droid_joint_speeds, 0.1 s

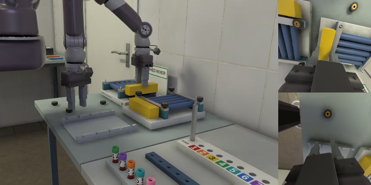R joints -42 25 53 100 -28 1 -39, 264 -8 57, 1 0 -100, 94 34 1, 39. L joints -15 58 28 44 0 50 -164, 569 47 98, 0 -1 -100, 0 100 -1, 36. Torso joints 837. Base. Camera -9 -871 339, 51 82 -25, 85 -52 3

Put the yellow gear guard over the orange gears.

[0.00, 0.00, 0.00, 0.00, 0.00, 0.00, 0.00, 0.58, 0.00, 0.09, -0.02, -0.05, 0.00, -0.02, 0.00, 0.72, 0.000, 0.000, 0.000, 0.00]
